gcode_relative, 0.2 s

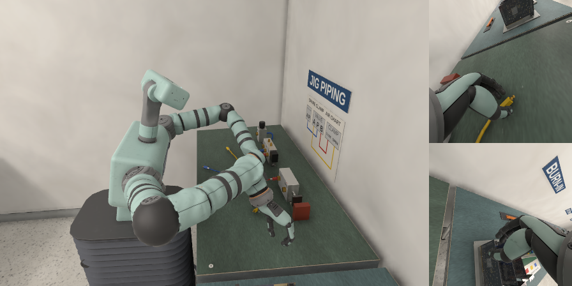R 491 -365 213, -1 0 -100, 71 -70 -1, 25, tips 13 20 105, 17 58 105, 3 58 105. L 502 -15 25, -26 -5 -96, -53 84 10, 26, tips 13 -20 104, 18 -59 105, 3 -59 105. Base. Camera 316 -907 781, 2 90 -44, 100 -5 -5

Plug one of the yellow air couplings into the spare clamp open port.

T1 G91 G1 X-0.4 Y0.2 Z0.3 A0.0 B0.0 C0.0 S24.4
T2 G91 G1 X0.4 Y0.3 Z-7.8 A0.0 B0.0 C0.0 S26.6
